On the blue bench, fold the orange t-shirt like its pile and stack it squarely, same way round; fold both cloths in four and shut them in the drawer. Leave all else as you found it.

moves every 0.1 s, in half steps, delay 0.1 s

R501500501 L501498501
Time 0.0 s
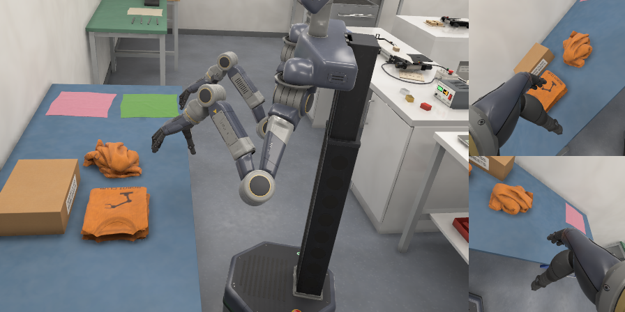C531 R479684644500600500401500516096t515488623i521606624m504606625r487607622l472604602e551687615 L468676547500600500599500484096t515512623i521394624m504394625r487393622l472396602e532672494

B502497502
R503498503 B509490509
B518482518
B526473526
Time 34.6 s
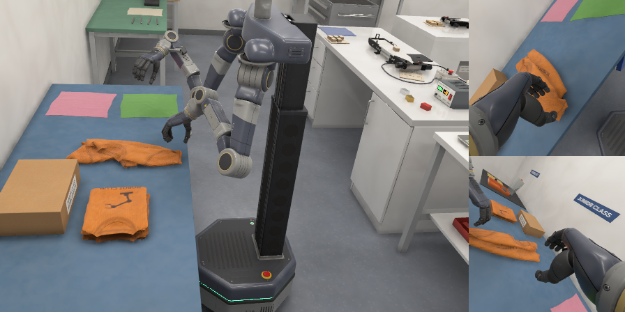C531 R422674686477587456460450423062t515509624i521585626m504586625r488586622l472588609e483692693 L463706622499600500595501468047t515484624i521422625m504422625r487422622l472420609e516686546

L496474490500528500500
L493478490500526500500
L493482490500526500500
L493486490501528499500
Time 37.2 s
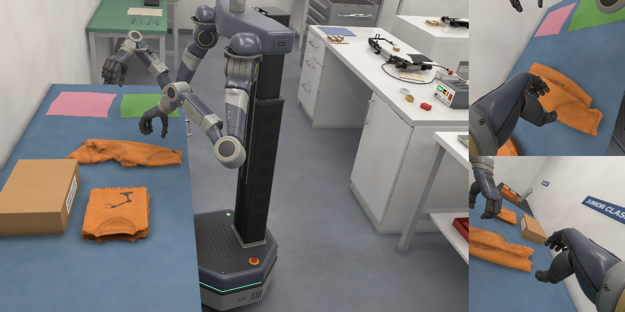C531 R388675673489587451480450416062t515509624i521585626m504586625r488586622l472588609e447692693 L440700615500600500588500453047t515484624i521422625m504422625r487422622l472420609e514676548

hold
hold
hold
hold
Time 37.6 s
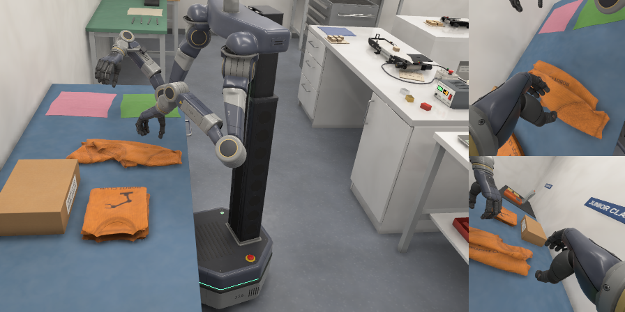C531 R388673670490587451482450415062t515509624i521585626m504586625r488586622l472588609e444692693 L441699614499600501589501454047t515484624i521422625m504422625r487422622l472420609e514677549

hold
hold
hold
hold
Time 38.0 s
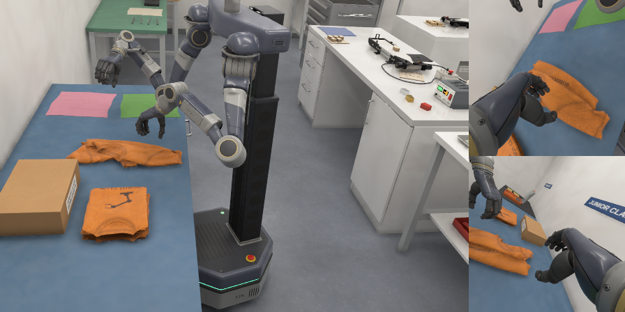C531 R387674670490587451482450415062t515509624i521585626m504586625r488586622l472588609e444692693 L440699614500600501589501454047t515484624i521422625m504422625r487422622l472420609e514677549

hold
hold
R496508487504500499500t500501500r500499500e506502506 L497504497500506500500
R491520472510502498500i500498500m500498500r500497500l500498500e512506511 L494508494500512500500i500501500m500501500
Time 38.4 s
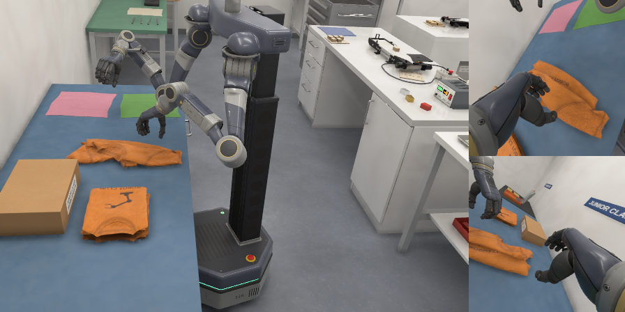C531 R386675669490587452482451415062t515509624i521585626m504586625r488586622l472588609e445692693 L440700614500600501588501453047t515484624i521422625m504422625r487422622l472420609e514676549

R486534454515502495500t501506500e516508512 L493514487500518500500
R483542439518504495500t500503500i500497500m500497500r500497500l500497500e511506505 L491518483500524500500t500498500i501500500m501500500
R482544432521504495500t500507500i500497500 L490520485500526500500t500499500i500501500m500501500
R480546431521504495500t501515498i500492499m500495499r500497500l500497500 L488520483500526500500t500499500m500500501r500501500l500501500
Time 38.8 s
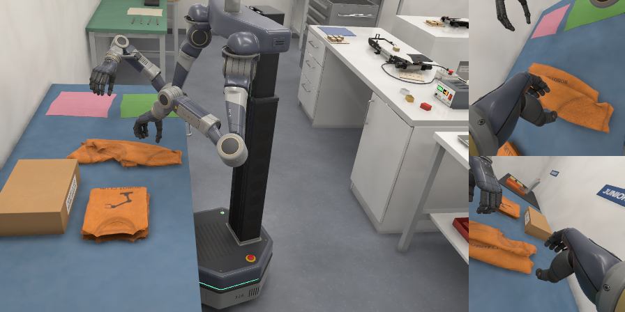C531 R383684657493594465478465409055t515513624i521582626m504583625r488583622l473584609e447693694 L438704611500600501579500438045t515483624i521423625m504423625r487422622l472420609e515673545

R478546431521504495500t500502500i500499500m500499500 L488518483500526500500m500501500
R479548432521504495500t500507499i500495500m500496500r500497500l500497500 L487518485499526501500t500499500
R479546432523504497500t499493501i500500501m500498501 L488518486499526501500
R479546432523504497500t500497500i500498500m500496500r500497500l500497500 L490520485500526500500
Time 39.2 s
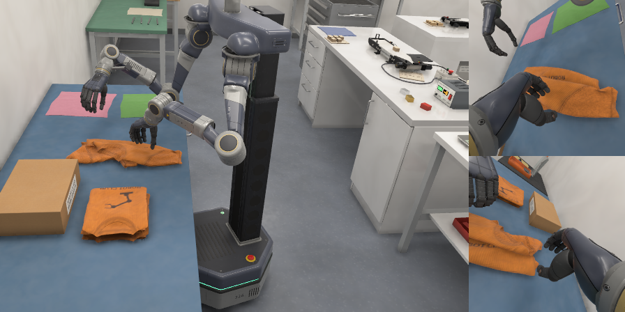C531 R378695643496598482474482405043t515521624i521577626m504579625r488580622l472581609e445692690 L435708607500600500565500424044t515483624i521424625m504424625r487423622l472421609e513669543

R480546431521504495500m500498500l500498500 L488520483500526500500
R480546434521504495500i500499500m500499500r500498500l500498500 L488518486500526500500
R485536449516504498500t500501500i500499500m500499500 L493514490500520500500
R491522466510504498500r500499500 L496510493500514500500
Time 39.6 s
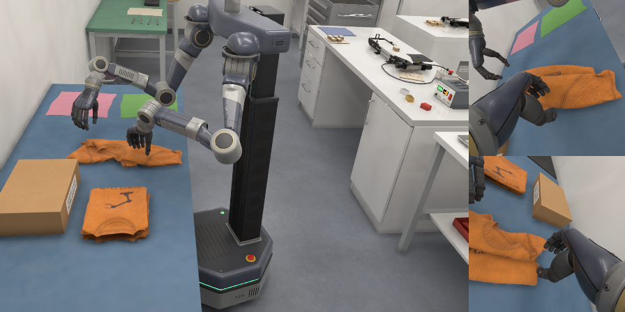C531 R373705629500600498471498404045t515517624i521577626m504577625r488577622l472579609e440688685 L432712604500600500549500413044t515482624i521424625m504424625r487423622l472421609e509668542

R497510483506502500500
L501500501
hold
hold
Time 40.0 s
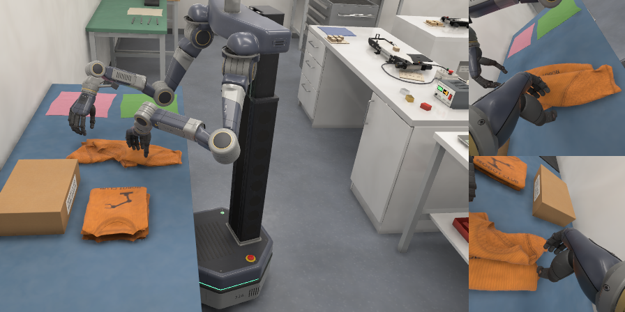C531 R373707627500600500471500404044t515518624i521576626m504576625r488577622l472579609e439688684 L432713603500600500547500412044t515482624i521424625m504424625r487423622l472421609e508667542

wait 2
R500498503
hold
R500500503
hold
